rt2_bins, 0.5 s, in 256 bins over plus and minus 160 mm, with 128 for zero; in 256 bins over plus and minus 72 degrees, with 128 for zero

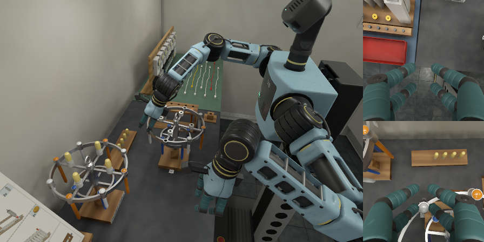R 569 78 266, 42 0 -91, 0 -100 0, 12, tips 19 -14 131, 19 14 131, -19 16 132, -19 -15 131. L 300 440 351, 20 1 -98, 10 -100 1, 23, tips 18 19 131, 19 -19 131, -19 -19 131, -19 20 131. Base. Camera 328 766 854, 10 -78 -61, -99 -17 4

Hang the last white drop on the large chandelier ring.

0 128 128 128 128 128 128 181 128 120 128 128 137 128 128 137 128 128 118 129 128 128 128 128 128 128 202 128 128 128 128 128 128 128 128 128 128 128 128 128 128 128
